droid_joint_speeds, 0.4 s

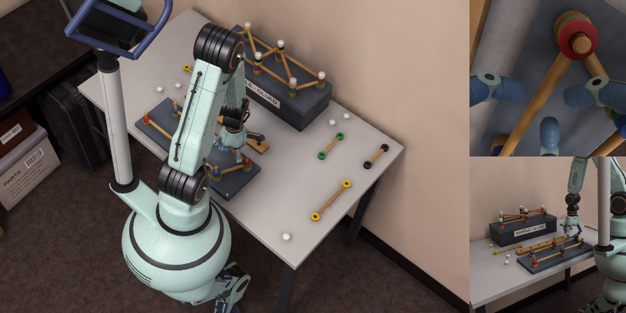R joints -15 20 144 -6 9 -157, 266 83 66, 0 2 -100, -100 4 0, 34, tips 0 -30 133, 19 12 131, -19 13 131. Torso joints 288. Base. Camera -475 -614 1576, 40 38 -83, 68 -74 -1

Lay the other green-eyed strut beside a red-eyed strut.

[0.28, -0.15, -0.19, 0.17, 0.32, 0.03, 0.68, 0.000, 0.009, 0.000, 0.000, 0.000, 0.000, 0.000, -0.003, 0.001, 0.000, 0.000, 0.000, 0.000]
